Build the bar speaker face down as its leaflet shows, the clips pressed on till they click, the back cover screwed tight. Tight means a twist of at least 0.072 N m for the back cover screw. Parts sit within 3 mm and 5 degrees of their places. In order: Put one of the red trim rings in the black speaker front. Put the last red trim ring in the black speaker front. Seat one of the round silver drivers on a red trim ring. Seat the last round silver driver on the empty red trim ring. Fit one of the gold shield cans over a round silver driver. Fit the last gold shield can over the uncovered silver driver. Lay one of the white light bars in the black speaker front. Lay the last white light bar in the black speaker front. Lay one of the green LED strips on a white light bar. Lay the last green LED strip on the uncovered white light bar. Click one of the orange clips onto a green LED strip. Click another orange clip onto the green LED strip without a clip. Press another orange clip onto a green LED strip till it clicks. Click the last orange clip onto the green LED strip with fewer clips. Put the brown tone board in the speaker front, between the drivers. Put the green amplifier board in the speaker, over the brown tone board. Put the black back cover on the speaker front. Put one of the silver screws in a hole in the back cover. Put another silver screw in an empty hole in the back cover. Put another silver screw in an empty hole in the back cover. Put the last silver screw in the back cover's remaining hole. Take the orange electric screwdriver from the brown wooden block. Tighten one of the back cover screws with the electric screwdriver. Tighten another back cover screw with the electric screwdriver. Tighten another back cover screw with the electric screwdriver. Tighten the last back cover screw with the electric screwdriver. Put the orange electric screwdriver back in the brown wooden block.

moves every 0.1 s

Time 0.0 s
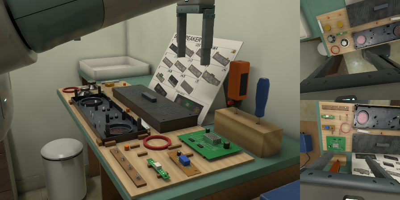C518 R530538450500600500466500594128e527482366 L426530534500600500535500406128e342456526

R499499499 L499499499
B499504503
B495514510
R498499500 B489527519
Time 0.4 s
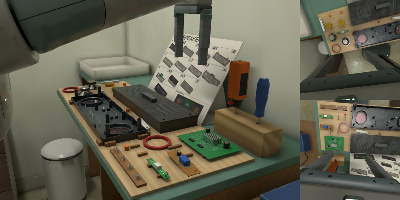C518 R527538455499600500464499593128e526482370 L422530537499600500536501407128e338456527

B484539528
B480548535
B478554540
B477556541
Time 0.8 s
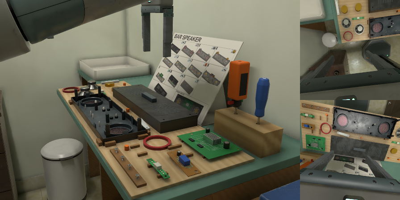C518 R501538487500600500454500589128e512482398 L388531557500600500546500411128e310456536

B478554540
B480549536
B483540530
B488529522
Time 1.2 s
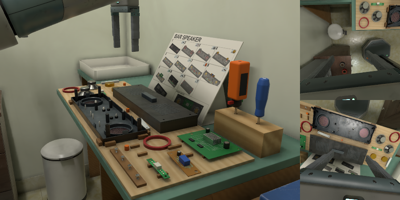C518 R475538513500600499446501584128e494482427 L356531571500600499555499416128e279456543

B494516512
hold
hold
hold
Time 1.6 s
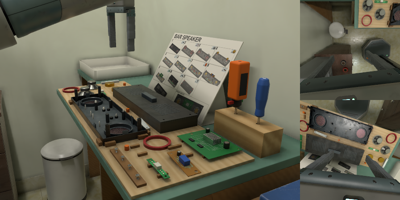C518 R474538515500600500445500583128e491482432 L353530572500600500556500417128e273456544

hold
hold
hold
hold
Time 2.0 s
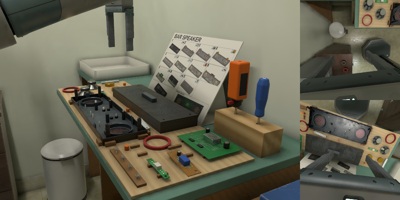C518 R472538516500600500445500583128e490482433 L352531573500600500556500417128e272456544

hold
hold
hold
hold
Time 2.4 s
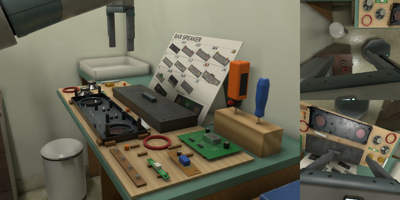C518 R473538515500600500445500583128e490482433 L353530572500600500556500417128e272456544

hold
hold
L499501499
L498503500499500499500
L497506500498499498500e495514506
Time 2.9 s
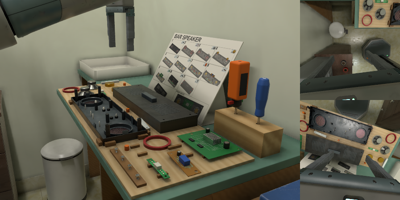C518 R473538515500600500445500583128e490482433 L352531572500600500556500417128e272456544

L496509501498499497500e492520508
L496513502497499497500e490525510
L496516502497500496500e490529512
L497519502496500496500e490534514
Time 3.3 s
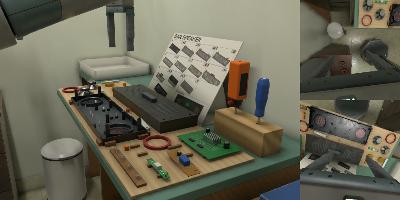C518 R473538515500600500445500583128e490482433 L351535573504600496557495418128e269463546

L499522501496501496500e491538516
L502525501495501496500e493542518
L505527500495502495500e496547520
L509529499495503495500e500549522
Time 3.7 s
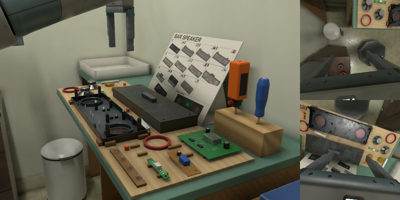C518 R473538515500600500445500583128e490482433 L352543574509599491555488418128e266476551

L514531498495504495500e504551524
L519532497495506496500e510552527
L524532495495507496500e515552528
L529530494495509496500e520551529
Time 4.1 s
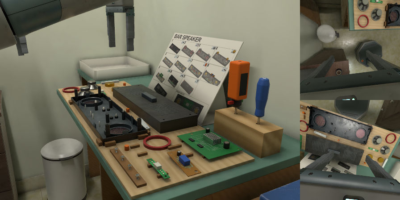C518 R473538515500600500445500583128e490482433 L358554574514598483549479415128e268496560

L533529493496510497500e526549530
R500499498 L537526491497511497500e531546531
L540524490499512498500e538541530
L543520489500513499500e543536530
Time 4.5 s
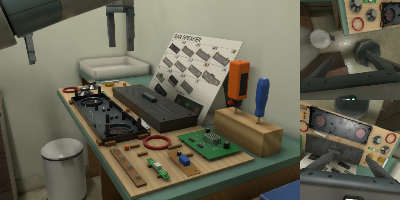C518 R473538515500600500445500583128e491482432 L368562572514597479539475412128e276506567

L544516488501514499500e547529529
Re499499502 L545513488502514500500e550523527
L544509488504514500500e552516526
L544505489505514501500e554511524
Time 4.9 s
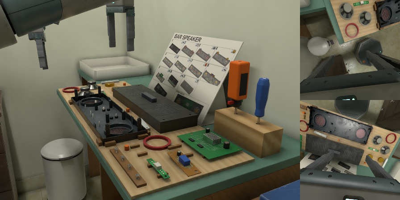C518 R473538515500600500445500583128e491481432 L381567568511597478525476406128e290514576

L544501490507515501500e555504522
L540499491507514502500e553498519
L537497492508513502500e549494516
L533495493508512502500e547491513
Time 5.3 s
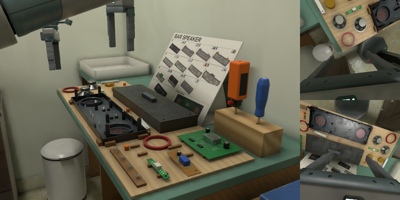C518 R473538515500600500445500583128e491481432 L395568566506598483511483402128e307515582

Re499501501 L530493495509511502500e543488510
Re499501502 L527492495509510502500e540486508
L523491496508509502500e535487506
L520491497507507502500e532485504
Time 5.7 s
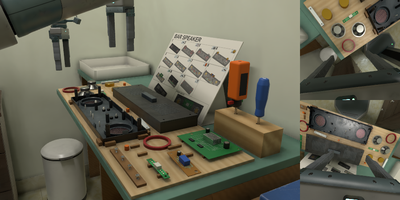C518 R473538515500600500445500583128e490481432 L404566564502600492499492400128e320511585

L516492498507506502500e526486503
L513493498506505501500
L509494499505504501500
L506495498
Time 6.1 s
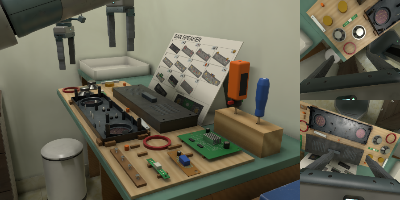C518 R473538515500600500445500583128e490481432 L408564564500600499494499400128e326507585

hold
hold
hold
L500499499
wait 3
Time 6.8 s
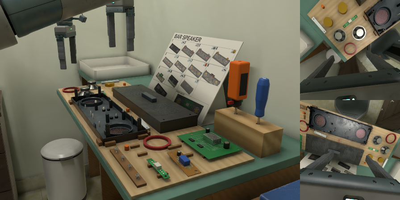C518 R473538515500600500445500583128e490481432 L409563564500600500493500400128e328507585

hold
L499498498
L499498497
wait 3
L500504499500507500460
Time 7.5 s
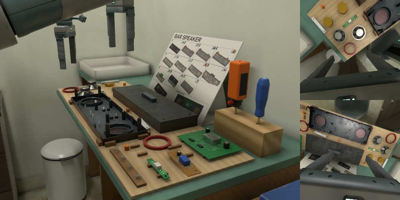C518 R473538515500600500445500583128e490481432 L409563564500600500493500400128e328507585

L500510499500515500460
L500515499500521500460
L500517498500524500460
L500517498500525500460e501504500
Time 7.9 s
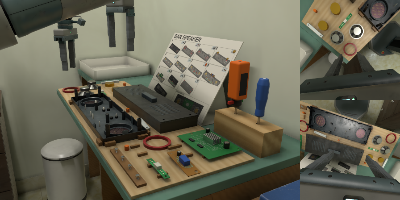C518 R473538515500600500445500583128e490481432 L409567564500600500474500403047e328509586

L499517498500525500477e501504500
L500517499501525499500
L499517499501525499500
L499519498500525499500
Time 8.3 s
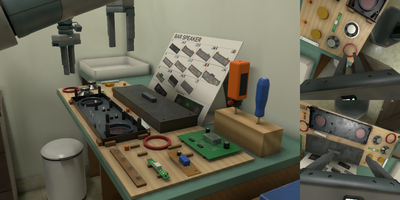C518 R473538515500600500445500583128e490481432 L409573564500600500449500414024e327510586

L500518498500525500500
L500516499500523500500
L500513499500520500500
L500509499
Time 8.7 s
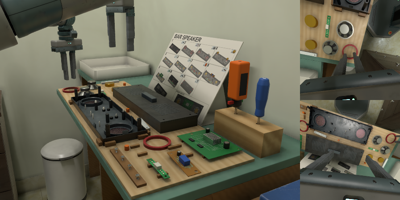C518 R473538515500600500445500583128e490481432 L409579564500600500428500430024e327513586

L499504499500507500500
hold
L500499499
hold
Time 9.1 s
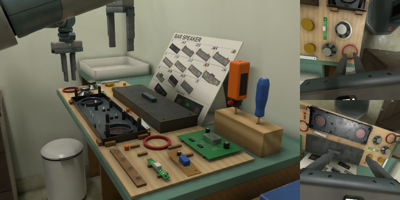C518 R473538515500600500445500583128e490481432 L409580564500600499424500435024e327513586

hold
L500512498
L500524498501500500500
L500531498
L500529498
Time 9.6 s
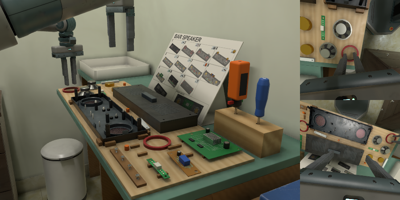C518 R473538515500600500445500583128e490481432 L409587564500600500424500435024e328516586

L500520498
L500511498
L500504499
hold
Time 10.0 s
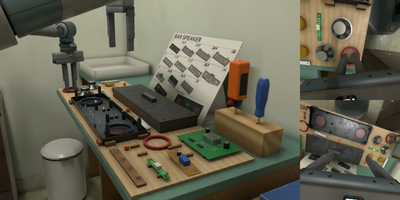C518 R473538515500600500445500583128e490481432 L410591563500600500424500435024e328518586

hold
hold
L499499499500500500518
hold
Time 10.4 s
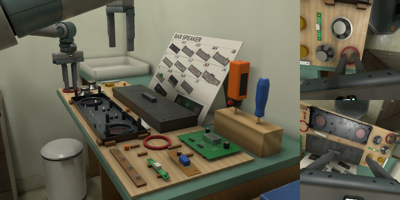C518 R473538515500600500445500583128e490481432 L409591564500600500424500435039e328518585

hold
hold
R500500496500501500460 L500496499
R505505483500505500460 L500483498
R511511468500509500460 L501468498
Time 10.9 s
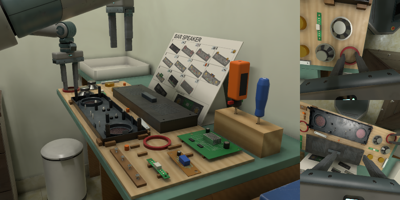C518 R474539513500600500447500585079e493482429 L409589564500600500424500435039e328517586

R517517452500514500460 L503454494e504481502
R520521442500517500460 L507448488
R522523436500519500475 L516456475500503500500
R522524435500519500500 L525470462500506500500
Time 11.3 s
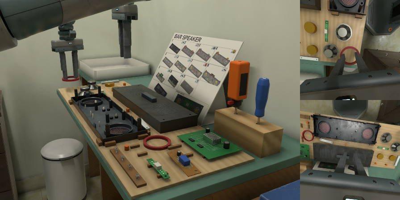C518 R479545498501600500460500592025e499484416 L411576561500600500424500435039e330512586

R522525434500519501500 L532484451500508500500
R522525434500519501500 L536492445500509500500e561493497
R522525434500520501500 L537496442500509500500
R522524434500520500500e512515434 L538498441500509500500
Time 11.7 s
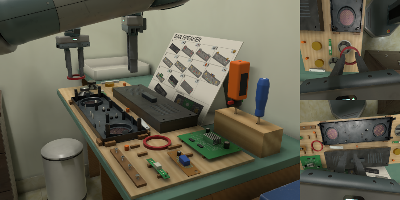C518 R487554475500600501484499599025e507491389 L424572543500600500418500443039e353509585

R522524434499520500500e508513435 L537499441500509500500
R522524434499519500500 L537499441500509500500
R522524434499519500500 L537501442500509500500
R522524434499520500500 L535505445500508500500
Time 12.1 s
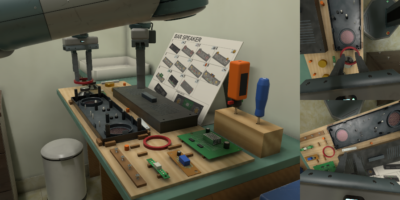C518 R494561457500600500502500600025e508494373 L434572527500600501413500451039e369508581

R522524434500520500500 L529515456500506500500
R521525435500520500500 L520526468499505499500
R519529440500518500500e489520441 L511531481499503499500
R516532448499516500500e489518451 L504530491
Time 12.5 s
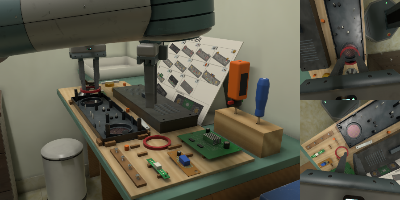C518 R501569437500600501524499597025e506500352 L442579515500600500410500456039e383512575

R511533463499511500500e491515465 L501520497
R507530477e495514481
R503521489500503500500 L499504500
hold
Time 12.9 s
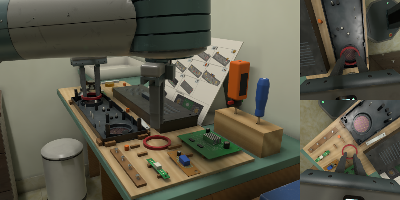C518 R504579427500600500533500594025e503505342 L442584514500600500410500457039e383516575

hold
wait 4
R498498500
L498499501
R498498501
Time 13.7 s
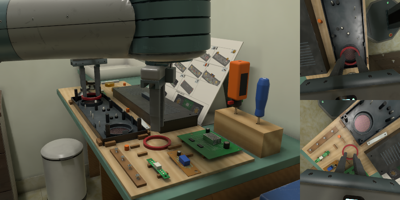C518 R504580427500600500533500594025e503505342 L442584514500600500410500457039e383516575

hold
hold
hold
hold
L499505500
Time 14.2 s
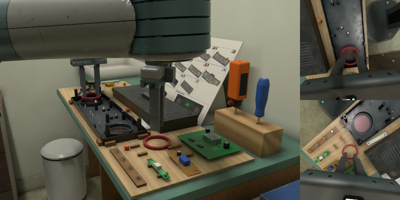C518 R504580427500600500533500594025e503505342 L442584514500600500410500457039e383516575

L499511499501500501500
L499517499
L499517499
L499513500
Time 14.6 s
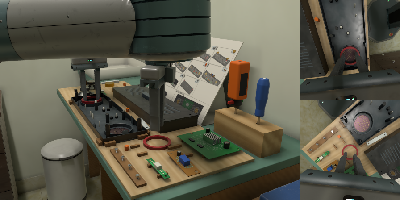C518 R504580427500600500533500594025e503505342 L442589514499600501410500457039e384518575

hold
hold
hold
hold
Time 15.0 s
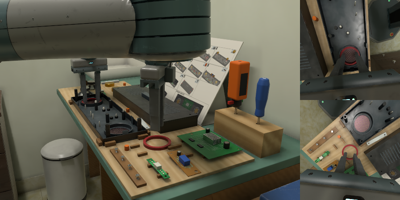C518 R504580427500600500533500594025e503505342 L442590514499600501410500457039e384519574

L499499500500500500490
L499499500500500500490
hold
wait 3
R499512500
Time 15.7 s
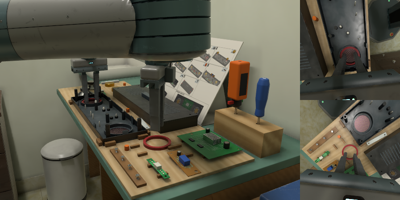C518 R504580427500600500533500594025e503505342 L442590514499600501410500457029e384519574

R499525500
R499532500499500500500
R499530500 L499500500
R499520500
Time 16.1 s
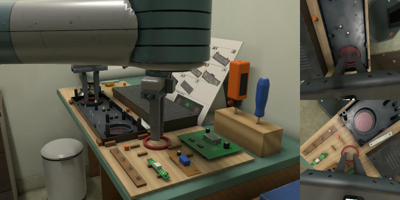C518 R504588427500600499533501594025e504509343 L442590514499600501410500457029e384519574

R499511500
hold
hold
R499500500
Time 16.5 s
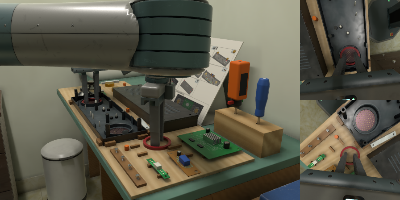C518 R504591427500600499533501594025e504511343 L442590514499600501410500457029e384519574

hold
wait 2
R499499500500500499518
hold
hold
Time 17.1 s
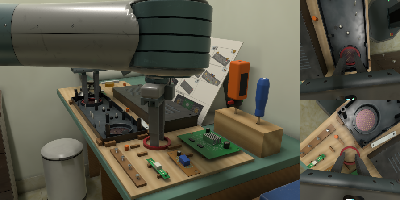C518 R504591427500600499533500594040e504511343 L442591514499600501410500457029e384519574

hold
R499496500 L499496500
R499481500 L499483500
R498465500 L499467501
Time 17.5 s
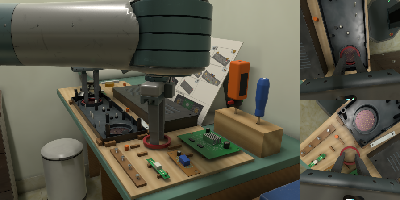C518 R504589427501600499533500594040e504510343 L442588514499600501410500457029e384519575

R494452502500501500500e499477500 L498453508499500499500
R489450505500503500500e500481502 L495450518e484470508
R484459509500509500500e502480511 L492460536
R479472513500516500500e504485516 L489475553500500500523
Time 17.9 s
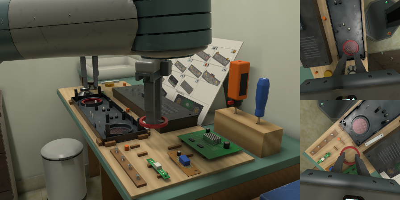C518 R501575429501600500538500592040e504504344 L441574521500600500410500457030e379510577

R474484517500522500500e505486521 L486489564
R470493519500525500500e506491526 L485496569
R468497520500526500500 L485498571
R467498520500526501500 L485498571
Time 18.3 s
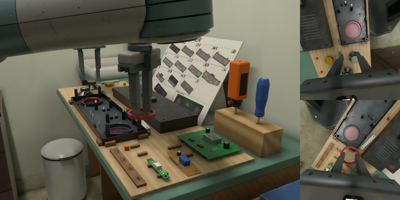C518 R492572435501600499561500579040e505500350 L437573542500600500410500457052e364509582

R466499521500526501500 L485499571
R467499521500526501500 L484500570
R468502520500526500500 L485505568e470504505
R471505518500525500500 L487510561e474505504
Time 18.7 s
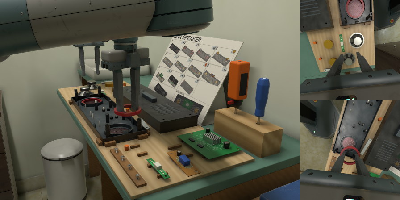C518 R481573442501600499583500555040e508498363 L433574567500600500410500457052e350511585

R474514515500521500500 L490517545e484505502
R478524512501516500500 L494520528
R485530508 L496516513
R492530504 L499509505
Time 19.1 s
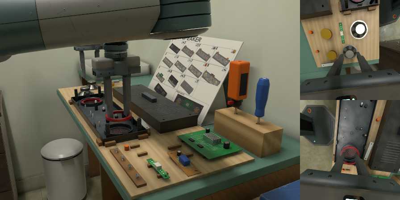C518 R476580446501600499590500544040e509501368 L431579574500600500410500457052e347512585

R496521501 L499503501
R498512499
R499504499
hold
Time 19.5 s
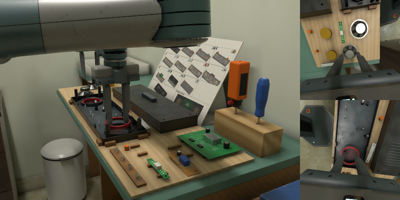C518 R475584446500600500590500543040e509505369 L431580574500600500410500457052e346513585

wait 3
R500499498 L500498498
hold
hold
R500500499
L500499499
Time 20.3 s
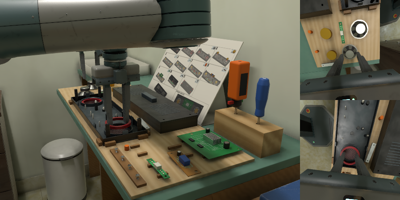C518 R475584446500600500590500543040e509505369 L431580574500600500410500457052e347513585

hold
R500499499
hold
R500502499
R499508499500500501500
R499514499
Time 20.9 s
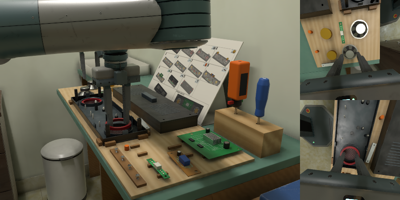C518 R475586446500600500590500543040e509505369 L431580574500600500410500457052e347513585

R499517499
R499515499
R499510499
hold
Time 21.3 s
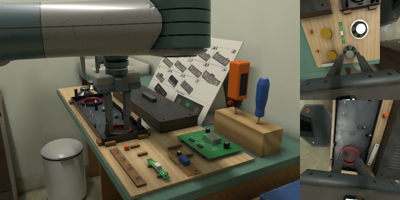C518 R475590446499600500590501543040e510509369 L431580574500600500410500457052e347513585

hold
hold
hold
R499499499500500500490
hold
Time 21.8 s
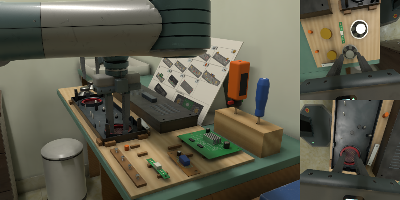C518 R475590446499600500590501543030e510509369 L431580574500600500410500457052e347513585

hold
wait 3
L500506499
L500512499499499500500
L500516499
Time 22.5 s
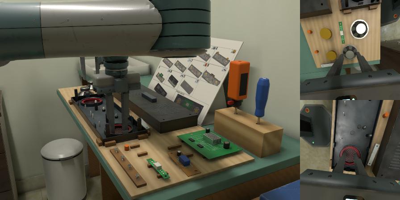C518 R475590445499600499590501543030e510509369 L431582574500600500410500456052e347514585

L500515500
L500511499
hold
hold
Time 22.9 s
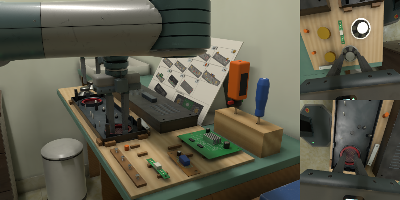C518 R475590446499600499590501543030e510509369 L431586574500600499410499456052e347515585

hold
hold
L499499499500500500475
hold
